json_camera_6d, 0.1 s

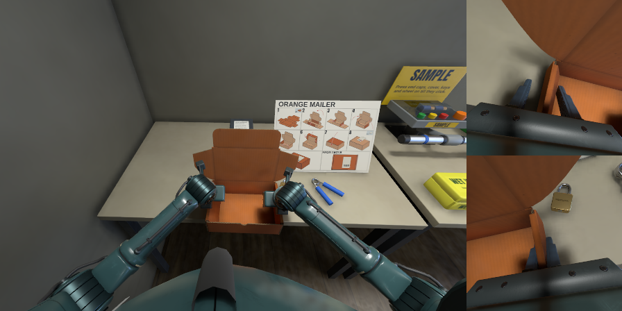R 153 169 677, 2 31 95, 100 2 -2, 10. L -81 147 669, 1 29 96, 100 0 -1, 50. Base. Head -4 43. Camera 610, 0 -73 -68
{"right": {"position": [0.153, 0.169, 0.677], "rotation": [0.030, -0.951, 0.306, 0.999, 0.023, -0.025], "gripper": 0.010}, "left": {"position": [-0.081, 0.147, 0.669], "rotation": [0.006, -0.956, 0.293, 1.000, 0.004, -0.007], "gripper": 0.050}, "base": [0.000, 0.000, 0.000], "head": [-0.070, 0.750]}

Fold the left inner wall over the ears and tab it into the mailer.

{"right": {"position": [0.152, 0.172, 0.679], "rotation": [0.024, -0.956, 0.292, 1.000, 0.019, -0.019], "gripper": 0.009}, "left": {"position": [-0.081, 0.153, 0.675], "rotation": [0.012, -0.956, 0.294, 1.000, 0.012, -0.004], "gripper": 0.020}, "base": [0.000, 0.000, 0.000], "head": [-0.070, 0.750]}
